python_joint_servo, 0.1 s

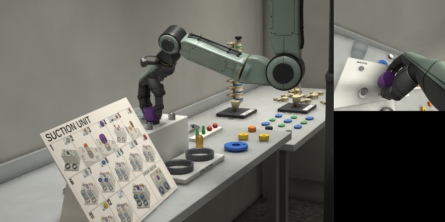R joints -2 -8 120 -23 -84 38, 490 -55 185, -2 0 -100, 77 -64 -2, 55, tips 20 19 149, 30 93 151, 8 93 150, -13 51 68. Torso joints 819. Base. Camera -186 1564 568, 35 -91 -22, -93 -35 -4
arm.servo_j([-0.027, -0.146, 2.099, -0.408, -1.468, 0.656])
arm.gripper.move(0.055)
arm.move_thumb(0.020, 0.019, 0.149)
arm.move_index(0.030, 0.093, 0.151)
arm.move_middle(0.008, 0.093, 0.150)
arm.move_ring(-0.013, 0.051, 0.068)
torso.move(0.819)
base.move(0.000, 0.000, 0.000)

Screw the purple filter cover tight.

arm.servo_j([0.076, -0.180, 2.128, -0.213, -1.352, 0.336])
arm.gripper.move(0.053)
arm.move_index(0.031, 0.092, 0.150)
arm.move_middle(0.008, 0.092, 0.149)
arm.move_ring(-0.013, 0.048, 0.076)
